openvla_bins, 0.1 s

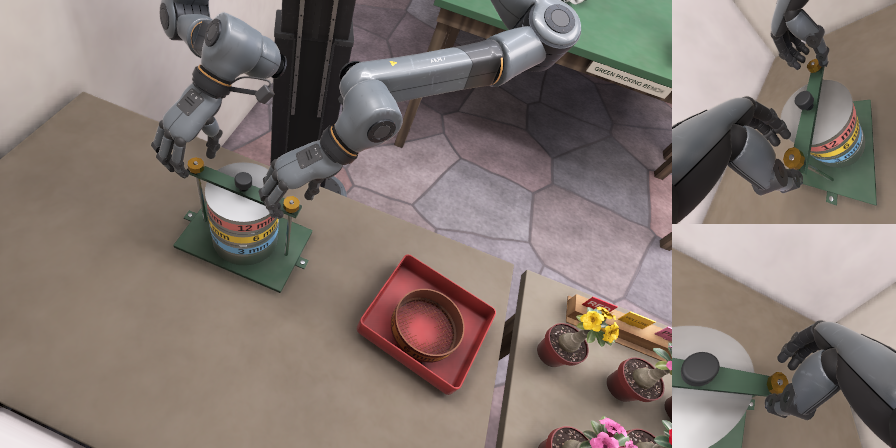R -257 -118 805, -15 55 82, -69 53 -49, 47, tips 17 15 124, 26 78 125, 6 78 124, -15 78 121. L -78 -50 784, -15 56 82, 94 -16 29, 46, tips 17 -16 124, 26 -78 125, 6 -78 125, -15 -78 121. Base. Camera 1639, 14 -56 -82

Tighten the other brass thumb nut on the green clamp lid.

128 128 128 134 107 98 124 128 128 128 128 128 128 128 128 128 128 128 128 128 128 128 128 128 128 121 128 128 128 128 128 128 128 128 128 128 128 128 128 128 128
